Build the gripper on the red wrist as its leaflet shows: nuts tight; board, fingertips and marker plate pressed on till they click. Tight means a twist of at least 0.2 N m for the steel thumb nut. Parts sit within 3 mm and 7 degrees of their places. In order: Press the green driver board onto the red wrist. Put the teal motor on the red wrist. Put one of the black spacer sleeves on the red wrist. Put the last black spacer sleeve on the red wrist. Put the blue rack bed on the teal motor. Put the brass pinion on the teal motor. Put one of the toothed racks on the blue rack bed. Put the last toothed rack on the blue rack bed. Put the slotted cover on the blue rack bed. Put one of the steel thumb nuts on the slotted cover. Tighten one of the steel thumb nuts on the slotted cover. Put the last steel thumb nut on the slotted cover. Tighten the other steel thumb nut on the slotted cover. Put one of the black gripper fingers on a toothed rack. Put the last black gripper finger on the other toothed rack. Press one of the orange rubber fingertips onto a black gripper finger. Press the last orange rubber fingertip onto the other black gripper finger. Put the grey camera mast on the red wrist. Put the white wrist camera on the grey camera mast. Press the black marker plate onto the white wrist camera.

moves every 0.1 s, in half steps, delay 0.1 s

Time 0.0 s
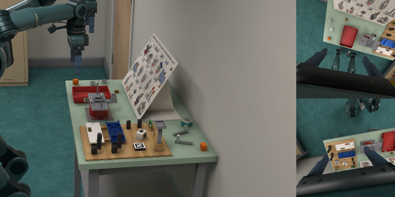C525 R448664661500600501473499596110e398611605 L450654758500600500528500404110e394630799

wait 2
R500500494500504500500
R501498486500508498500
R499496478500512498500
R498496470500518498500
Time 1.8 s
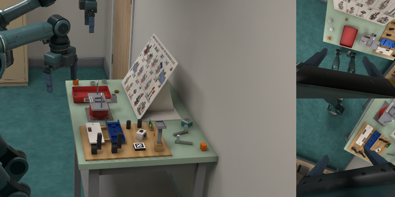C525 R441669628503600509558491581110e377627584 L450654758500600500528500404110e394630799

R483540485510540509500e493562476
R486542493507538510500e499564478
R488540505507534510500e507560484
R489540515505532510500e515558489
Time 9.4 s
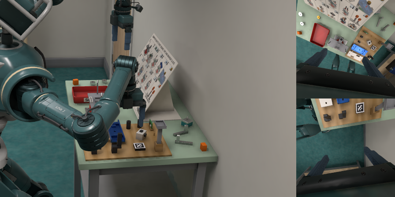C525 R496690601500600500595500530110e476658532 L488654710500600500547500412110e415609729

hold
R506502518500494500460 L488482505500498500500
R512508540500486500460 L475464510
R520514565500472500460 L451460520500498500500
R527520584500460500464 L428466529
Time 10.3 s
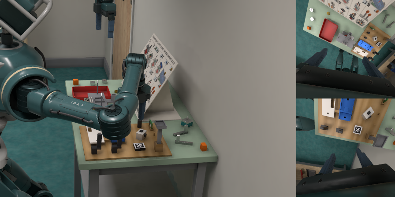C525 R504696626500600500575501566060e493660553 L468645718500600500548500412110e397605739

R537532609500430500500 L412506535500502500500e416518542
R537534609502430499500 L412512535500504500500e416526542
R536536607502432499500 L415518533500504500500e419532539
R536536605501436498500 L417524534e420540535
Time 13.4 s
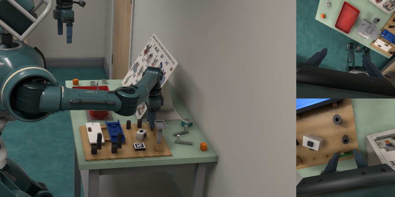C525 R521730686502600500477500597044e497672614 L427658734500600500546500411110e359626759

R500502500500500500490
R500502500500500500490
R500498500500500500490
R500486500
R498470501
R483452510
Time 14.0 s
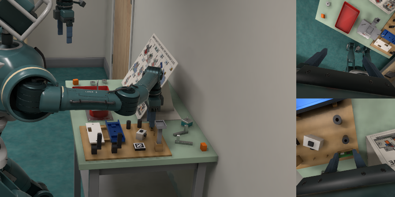C525 R521729686502600500477500597043e497671613 L427658734500600500546500411110e359626759

R465442524
R444438547
R434444563499500502500
R425450573
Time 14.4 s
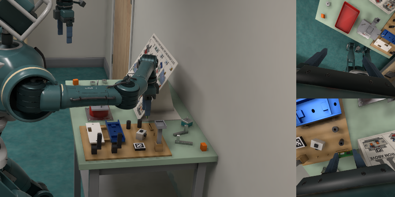C525 R514717691502600500477500597043e496666617 L427658734500600500546500411110e359626759

R420458574
R413462564
R404466549
R393470530
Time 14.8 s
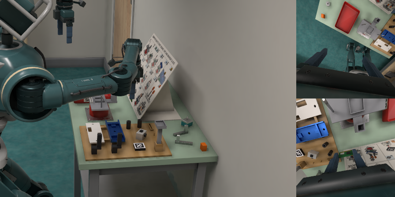C525 R497708706501600500477500597043e489660631 L427658734500600500546500411110e359626759

R387478512499500502500
R386486499
R388494495
R409514501
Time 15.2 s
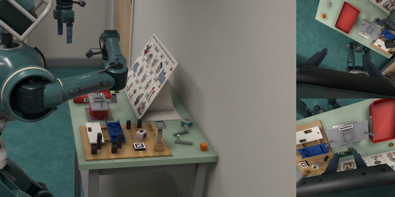C525 R472702710501600500477500597043e486658636 L427658734500600500546500411110e359626759

R434534507
R465542505499502502500
R489538501
R500522500
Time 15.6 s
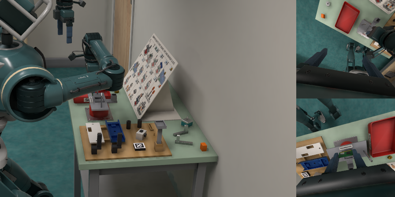C525 R457708710500600500478500598043e483662640 L427658734500600500546500411110e359626759

hold
hold
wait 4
R500502500
R500506500500498500500
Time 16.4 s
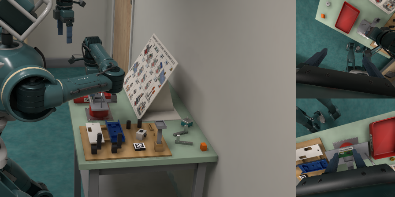C525 R457711710500600500478500598043e483663639 L427658734500600500546500411110e359626759

R500510500
R499512502
R499512502
R500510500
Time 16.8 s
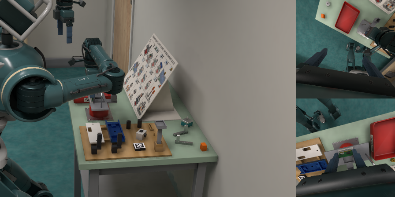C525 R457713711500600500477500597043e483664639 L427658734500600500546500411110e359626759

R500510500
R502514501
R502518501
R502514499
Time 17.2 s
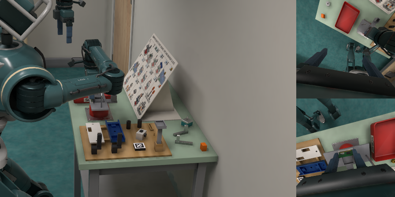C525 R457715711500600500477500597043e483665639 L427658734500600500546500411110e359626759

R504514501
R504514501
R502502501
hold
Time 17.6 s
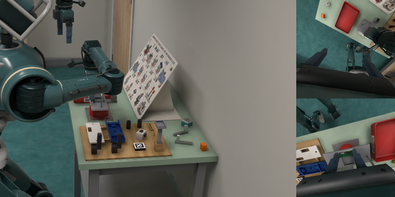C525 R457715711500600500477500597043e483665639 L427658734500600500546500411110e359626759

hold
hold
hold
hold
R500500500
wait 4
R500500500500500500514
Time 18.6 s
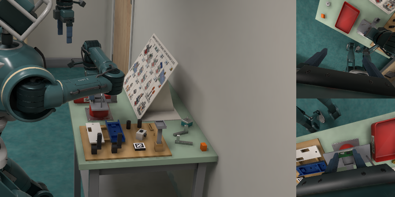C525 R457715711500600500477500597043e483665639 L427658734500600500546500411110e359626759

R500500500500500500509
hold
hold
R502490501
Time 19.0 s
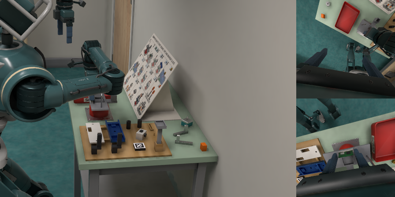C525 R457715710500600500477500597052e483665639 L427658734500600500546500411110e359626759

R504472501499502502500
R518450496499514504500
R540432490500534508500
R563430480499552512500
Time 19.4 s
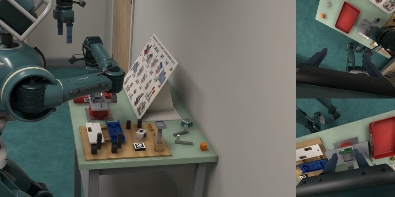C525 R458709710499600500481500598052e483662639 L427658734500600500546500411110e359626759

R583442466500568515500
R598456458504578518500
R603470455506584518500
R607480456510592517500
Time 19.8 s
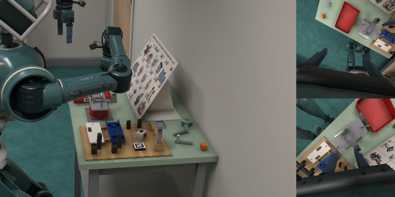C525 R476696704488599504530500596052e491658628 L427658734500600500546500411110e359626759

R609490463514594516500
R615496471515596514500
R622502483518598511500
R626508494521598506500
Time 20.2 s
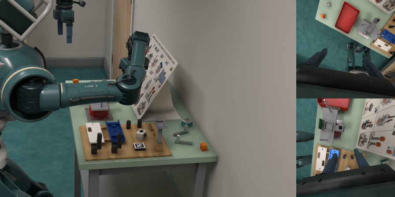C525 R500693696485596523585500553052e498661611 L427658734500600500546500411110e359626759

R627514507520594501500
R628520515521592499500
R627528519520588495500
R625538519517580492500
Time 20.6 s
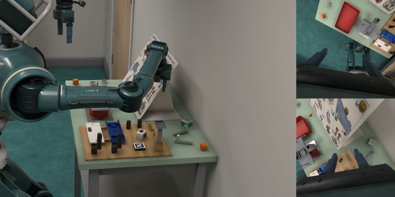C525 R528696696507591541599500483052e500663604 L427658734500600500546500411110e359626759

R620548517515572491500
R606558514511558490500
R585570506506536493500
R557570503503516495500
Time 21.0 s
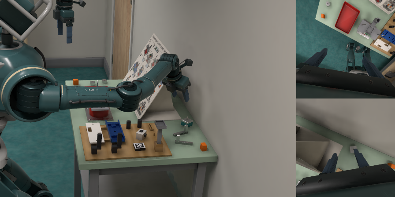C525 R554706699534585540576500434052e498666612 L427658734500600500546500411110e359626759

R531560502501506496500
R510540503
R499518502
hold
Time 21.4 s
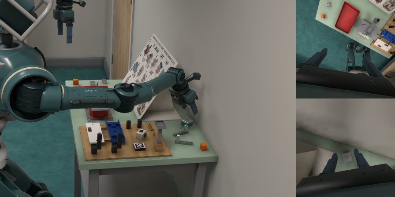C525 R562719699538584538570500429052e495671618 L427658734500600500546500411110e359626759

hold
hold
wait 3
R498516501500498500500
R498534501500496500500
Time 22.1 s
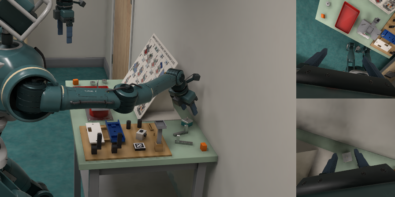C525 R562719699539584538570500429052e495671618 L427658734500600500546500411110e359626759

R498548501
R500550500
R500542500
R500530500
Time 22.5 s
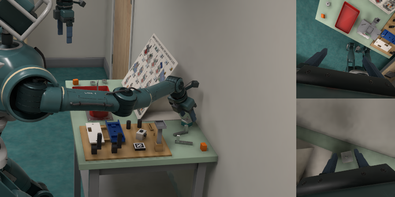C525 R562729699538584539572500430052e494676619 L427658734500600500546500411110e359626759

R500516500
hold
R500498500
hold
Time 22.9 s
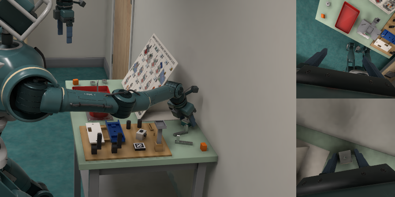C525 R562733699538584539572500430052e493678620 L427658734500600500546500411110e359626759

R500500500500500500460
R500500500500500500460
R500500500500500500460
R500500500500500500460
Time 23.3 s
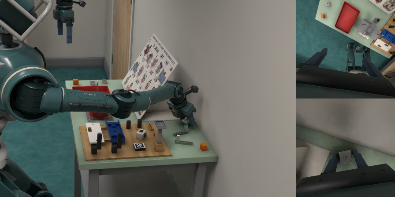C525 R562733699538584539572500430042e493678620 L427658734500600500546500411110e359626759

R500500500500500500466
hold
R500498500
R496484501500496500500
R485468502500490500500
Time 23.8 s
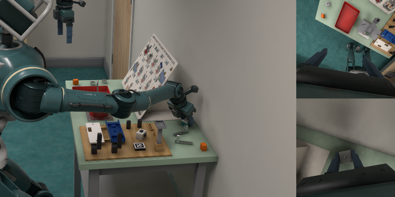C525 R562733699538584539572500430034e493678620 L427658734500600500546500411110e359626759

R455456505500472500500
R423454502500450500500
R396454495500426500500
R376454490500408500500
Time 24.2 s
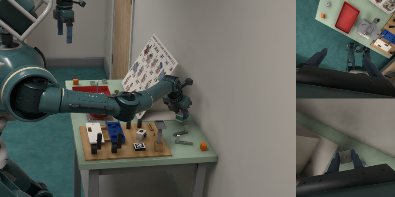C525 R552724700529584546585499447034e497676610 L427658734500600500546500411110e359626759

R371458487499398502500
R371460487499392502500
R372464493499392502500
R374464498500392500500
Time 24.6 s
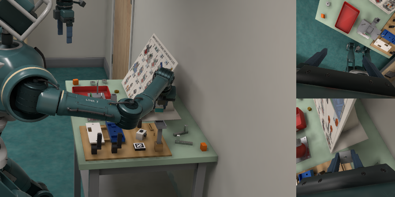C525 R526715697491584553599500517034e499676599 L427658734500600500546500411110e359626759

R378466509500390500500
R381466520499390502500
R382470533499392502500
R386472540500396500500
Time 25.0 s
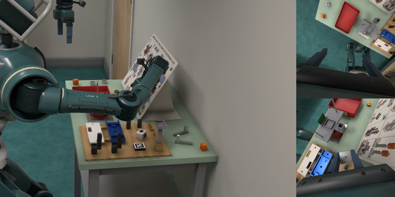C525 R499708699455584530555500583034e497673613 L427658734500600500546500411110e359626759

R386476546500406500500
R390482549500420500500
R402502540500450500500
R420522530500478500500e463502538
